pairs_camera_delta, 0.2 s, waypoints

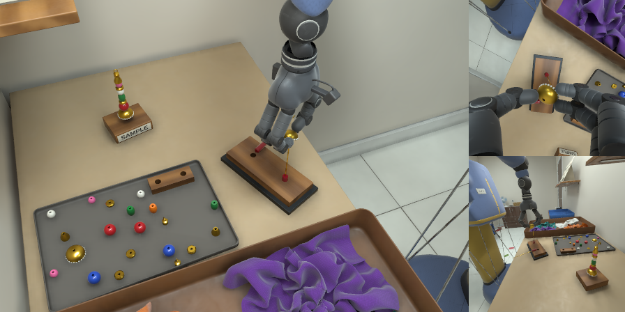R 110 -40 908, 0 67 74, -68 54 -50, 25, tips 0 -25 159, 15 23 159, -15 23 159. Base. Camera 820, 1 -66 -75

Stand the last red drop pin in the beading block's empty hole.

position x=+0 y=+11 z=+12 grip=-4 thumb thumb_x=+0 thumb_y=+2 thumb_z=-1 index index_x=+0 index_y=-1 index_z=+0 middle middle_x=+0 middle_y=-2 middle_z=-1
